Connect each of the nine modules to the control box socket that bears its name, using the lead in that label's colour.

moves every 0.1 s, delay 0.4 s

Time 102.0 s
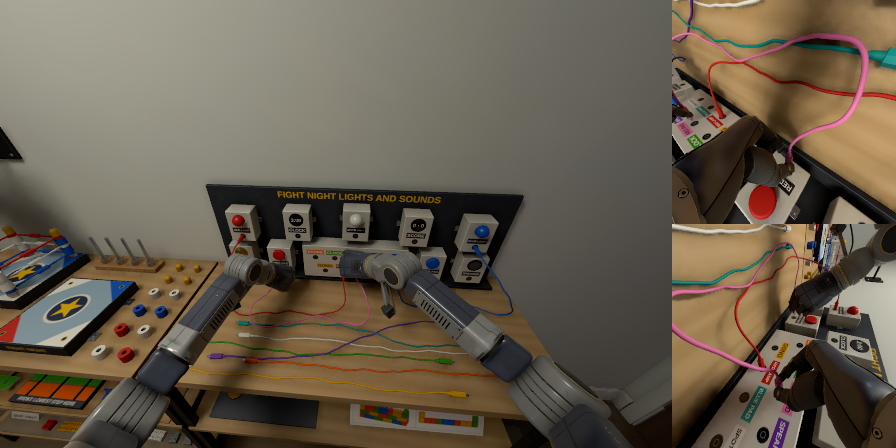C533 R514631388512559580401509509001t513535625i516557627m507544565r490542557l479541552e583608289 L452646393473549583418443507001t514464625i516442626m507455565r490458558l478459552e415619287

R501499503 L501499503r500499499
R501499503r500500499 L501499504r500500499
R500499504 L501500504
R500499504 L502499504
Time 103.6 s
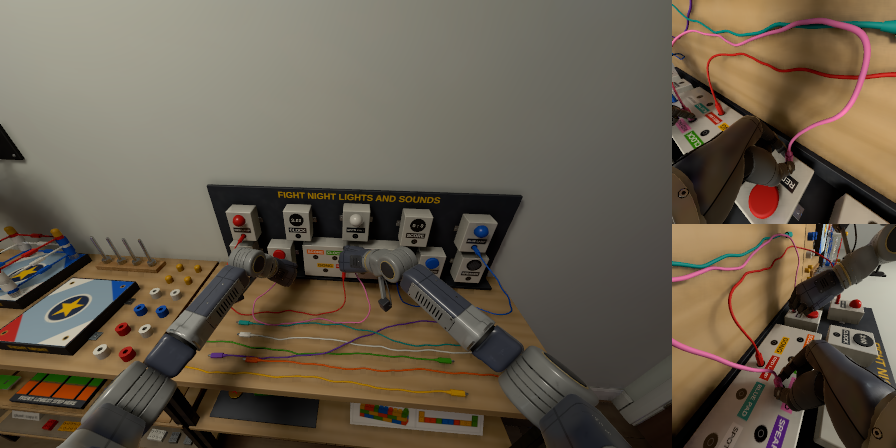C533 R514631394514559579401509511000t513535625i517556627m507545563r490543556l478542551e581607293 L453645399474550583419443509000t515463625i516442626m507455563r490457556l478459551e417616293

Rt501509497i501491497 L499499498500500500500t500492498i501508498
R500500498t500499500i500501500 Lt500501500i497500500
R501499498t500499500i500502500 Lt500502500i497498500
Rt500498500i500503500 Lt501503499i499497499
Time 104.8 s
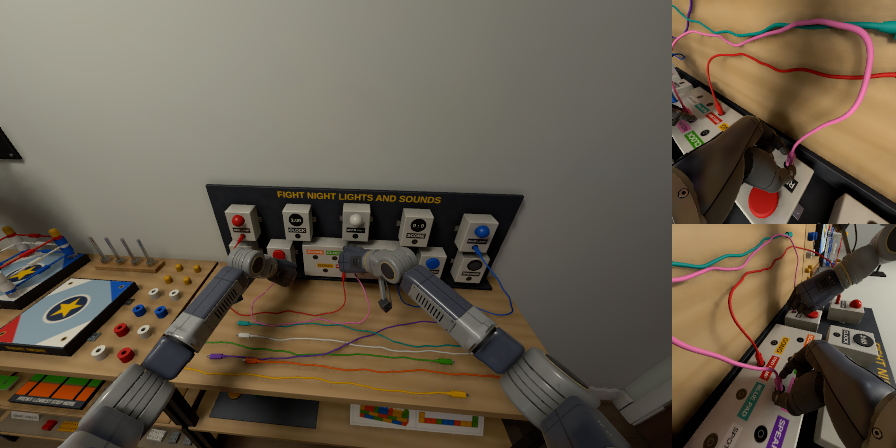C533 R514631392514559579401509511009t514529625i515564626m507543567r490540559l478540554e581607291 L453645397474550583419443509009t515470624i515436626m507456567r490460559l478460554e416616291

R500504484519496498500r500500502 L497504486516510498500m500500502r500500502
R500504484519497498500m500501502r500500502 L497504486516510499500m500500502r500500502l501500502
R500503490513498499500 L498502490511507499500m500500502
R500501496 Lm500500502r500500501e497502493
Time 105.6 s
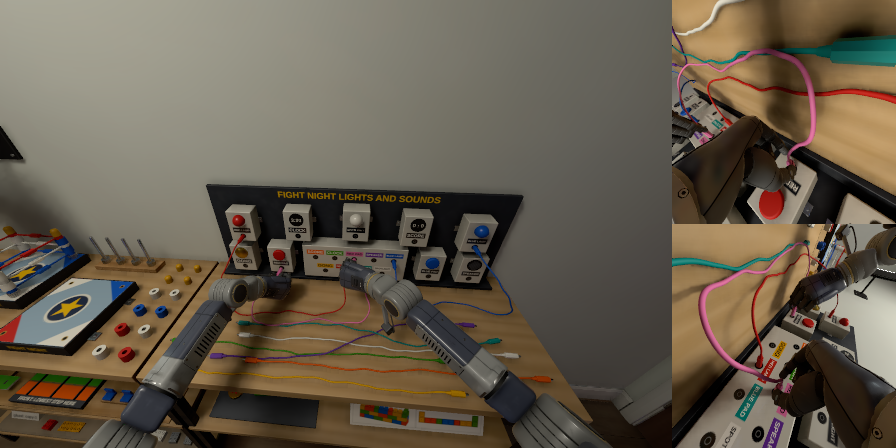C533 R514632387511534594401509508008t515530624i515563626m506544574r490540566l478539559e584619280 L452647392489528595418443508008t515469624i515437626m506456573r490460566l479460559e414627275

hold
R501499498
L500498499
R500499498
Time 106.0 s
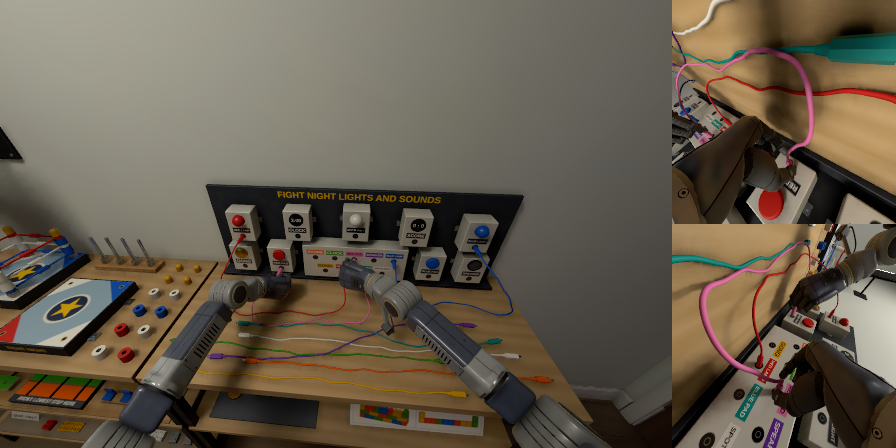C533 R514632387511534594401509508008t515530624i515563626m506544574r490540566l478539559e584619279 L452647392489528595418443507008t515469624i515437626m506456574r490460566l478461560e414627275

hold
R500499499
L501499499
Ri500499500 L500499499t500498499i500502499
R502499500t501504499i501494498m500500499r500500499 L499499500t500494498i501507498m500500499r500500498l501500499
R503499500501500500500t500504500i500495500m500500501r500500501 L497499500501501500500t500496500i501505500m500500501r500500501l501500500
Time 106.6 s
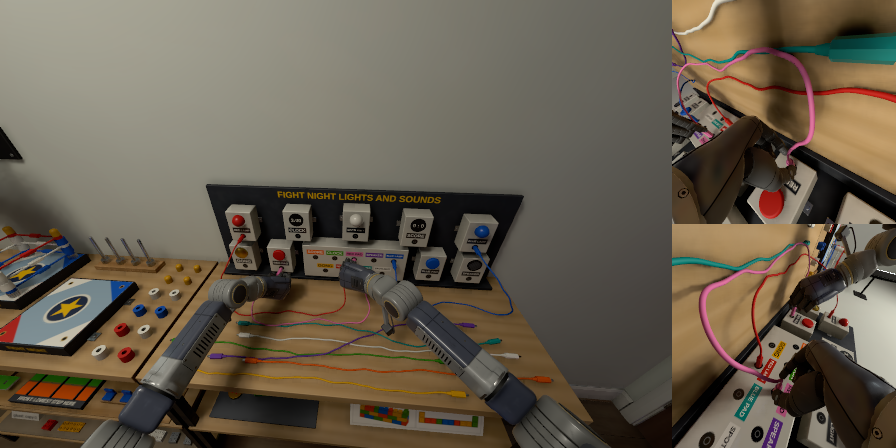C533 R514632387511534593401509508008t515530624i515563626m506544574r490540566l478539559e584619279 L452646392489528595418443507008t515469624i515437626m506456574r490460566l478461560e414627275

Rm500500501r500500501 L498499500i500502501m500500501r500500501
Rt500502501i500498501 Lt500499501i500502501r500500501
Rt500503500i501495500 Lt500497500i500504500
Rt500504500i501494500 Lt500496500i499500500
Rt500505500i500499500 Lt500496500i500499500
Lt500497499i501505499m500500499r500500499
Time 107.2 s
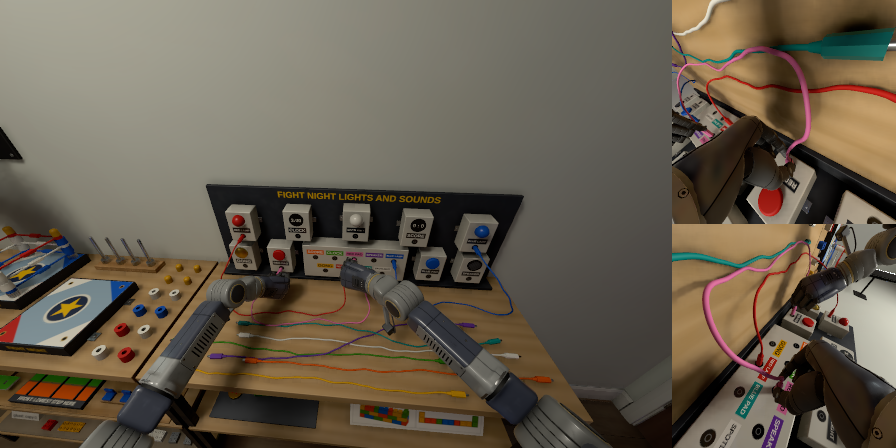C533 R515632387511533594401509508002t515534624i516559626m506544575r490540566l478539559e584619279 L451646392490527596419443507001t515465624i516442626m506456574r490460566l479461560e413626275

Rt501503499i501493498m500500499r500500499 Lt500495498i501510497m500500497r500500497l500500498
Rt501506498i502489497m500500497r500500497l500500498 Li501510497l500500497
Rl501500497 Lt500493498m500500497r500500497
Rm500500497r500500497 Lt500495499i501505499m500500497r500500497l501500497
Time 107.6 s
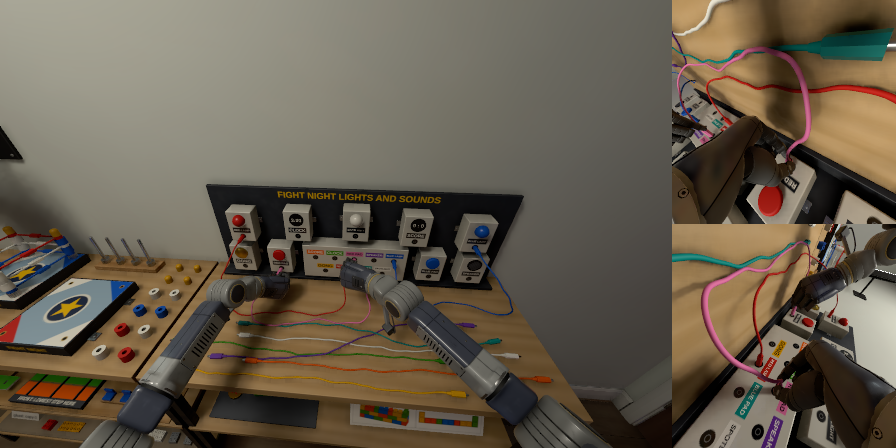C533 R515632387511533594401509508000t515537625i516556626m506544575r490540567l478539559e584619279 L451646392490527596419442507000t515462625i516442626m506456575r490460566l479461560e413626275

Ri501491497m500500497r500500497l501501498 Lt500496499m500500497r500500497
Rt500507498m500500497r500500497l500500498 Lm500500497r500499498l500499498
Ri501490497m500500497r500500497l500500498
Rm500500497r500501497l500500498 Lt500495498
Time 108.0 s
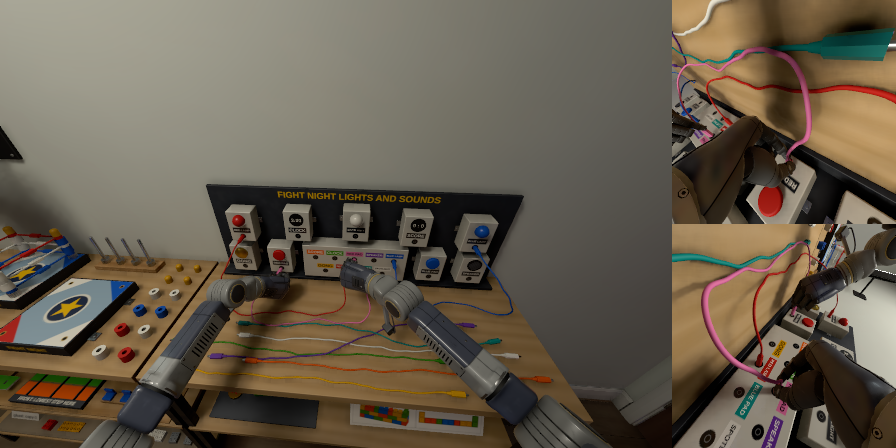C533 R514632387511533594401509508000t515537625i517554626m506544572r490540564l479539557e584619279 L451646392490527596419443508000t515463624i516445625m506456571r490460563l479461557e413626275

R501500500t501508498m500500497 L501500500
R501500502 L503502502
R501501505t501509497i502490497m500501498r500501499l500501499 L504503505
R503501508501501500500 L503501508501499500500
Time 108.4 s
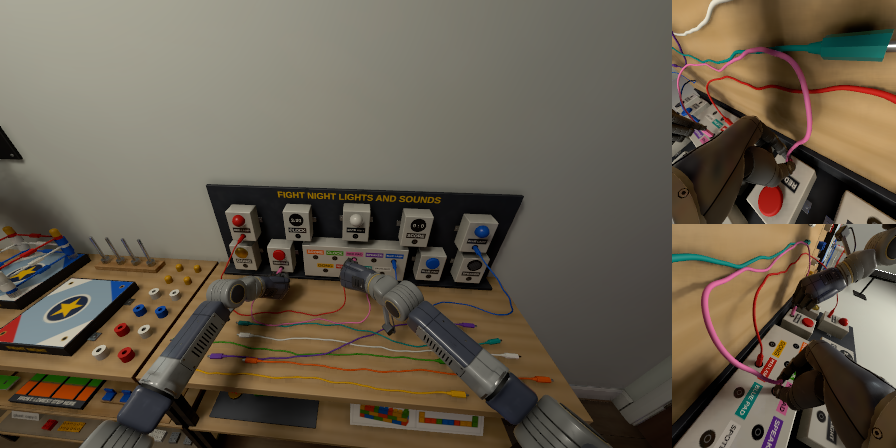C533 R514632387511533594401509508000t515537625i516554626m506544568r490540560l479540554e584619279 L451646392490527596419443507000t515463624i516445626m507456568r490459560l479460554e413626275

R505501512 L502498512502499500500t500494499i501506498
R507501516501501499500 L502497517i501507498
R508500518 L501496519503500501500t499493498m500500499r500499499
L500495518t498492498i501508498l500499499
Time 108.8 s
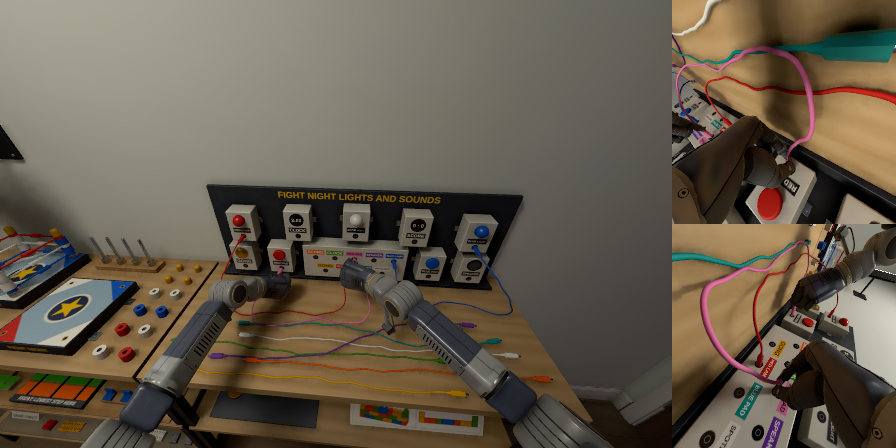C533 R514632388511533594401509508000t515537625i517553626m506544565r490541558l478540553e584619281 L452648394489527596418443507000t516463624i517445626m507456567r490459560l479460554e414626277

R508501513 L501495516502500500500i500508497m500499498r499499498
R505500507500501500500 L501495510501500500500l500499498
R503499503 L502494506501500500500
R503499503 L502496506
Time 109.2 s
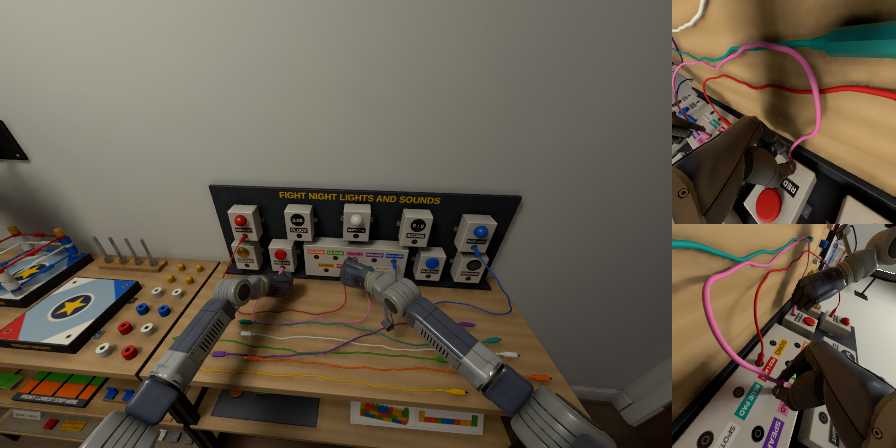C533 R515633392511532594401509509000t516537625i518552626m506545565r490542558l478541553e584617285 L453648397489527596419442507000t518463624i517446626m507456567r490459560l479460554e415626281

L501499505
hold
hold
R502498501500500500500 L501499502500501500500
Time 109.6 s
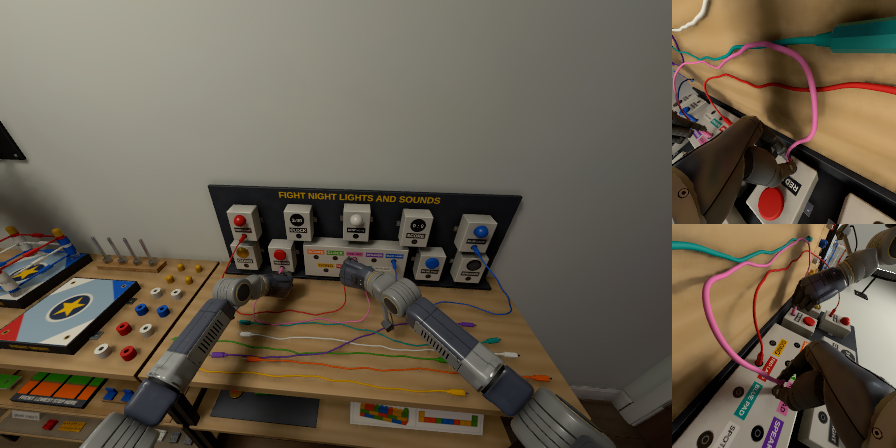C533 R514632389511533594401509509000t516537625i517552626m506545565r490542558l478541553e584618282 L453647395489527596418442507000t517464625i516447625m507455565r490458558l478459552e415626278

R500497497r499501499 L501499498m500500499r500499499
R500497497500500501500t500505498i500496498m500499502r500500501l500500501 L501499498499500500500t499495498i501503499m500501501r500500501l501500501
Rt500499500i499505500m500499505l501498503 Lt499500499i500496500m500502504r501502503l501501504
Rt500495500i498511500m500500506r500498506l501498506 Lt499505500i499491500m500503506r500502507l501502506
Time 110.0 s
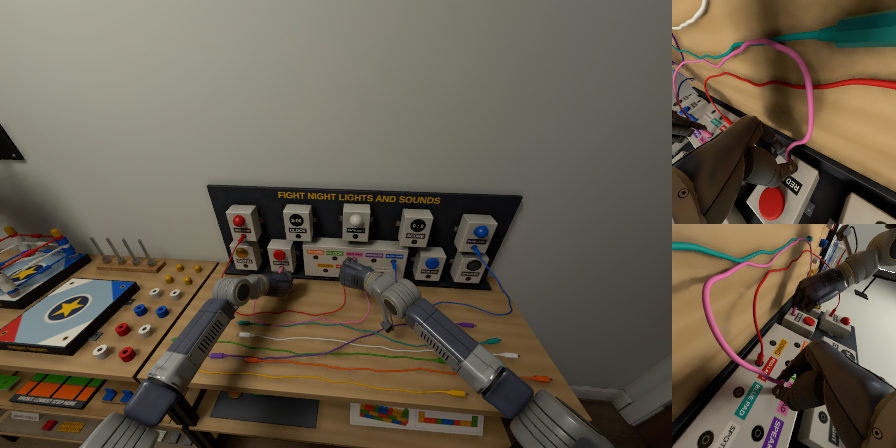C533 R514632389511533594401509509000t516537625i517552626m506545565r490542558l478541553e584618282 L453646395489527596419442507000t517464625i516447625m507455565r490458558l478459552e414626278

Rt500495500i498512499m500500506r500500504 Li498491500m500500507
R500499498t500496500i499510498m500500505r500500504 Lt499505500i499494500r500500504l500501504
Ri499504499m500500502r500500502 Lt499502500m500499502r500500502l500500502
Rm500500501r500500502l500500501 Lm500500501
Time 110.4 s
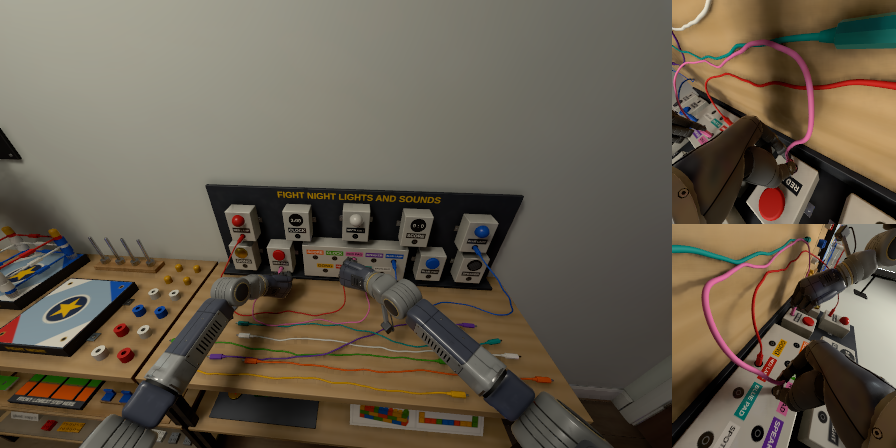C533 R514632388511533594401508509000t515535625i517553626m506544568r490541559l479539555e584619280 L453646393489528595419442507000t516465624i517444625m507457568r490459560l479460555e414626276

R499498497i500499501r500500502 L501498497
R497491489499503500500r500499501 L506493489501496498500t500499500
R496484481499507501500 L510489480502491496500
R499486476500508504500 L507487475502487494500
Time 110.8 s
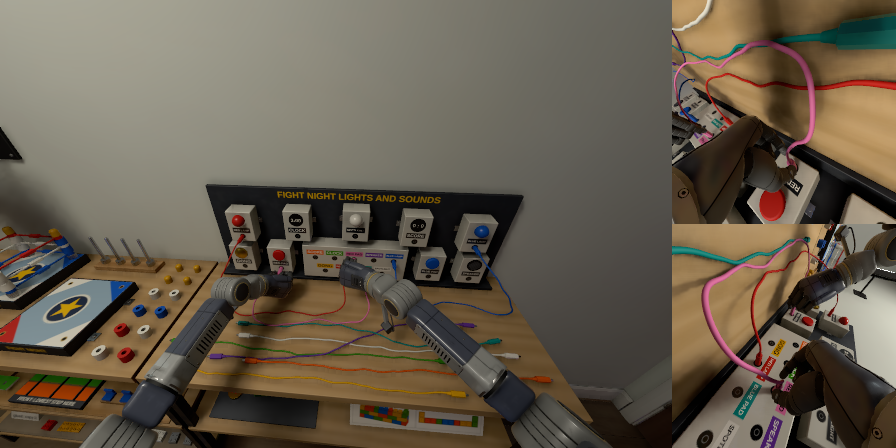C533 R514632388511533594401508509008t515531625i515564625m506544574r490541564l479539559e583619280 L453646393489528595419442508008t515470625i515437625m507457574r490460566l479461560e414626277

R503492475501508506500 L502488475503484492500
R509496479501507507500 L498490479503483491500
R513498482501506507500 L497493483503483491500
R515499483501506508500 L496494485503483492500
